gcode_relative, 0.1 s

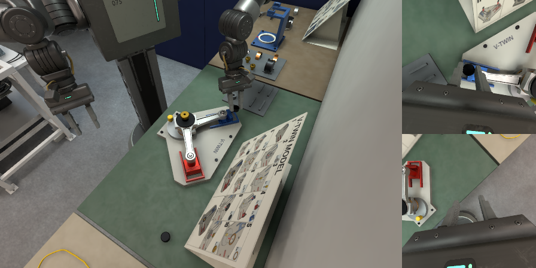R 453 -336 199, 41 -4 -91, -8 -100 0, 44. L 570 157 98, 35 -10 -93, -27 -96 0, 27. Base. Camera 984 -255 705, -51 31 -81, 55 84 -3

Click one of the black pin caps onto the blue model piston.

T2 G91 G1 X-5.6 Y-7.8 Z-4.8 A0.1 B0.0 C-0.6 S0.3
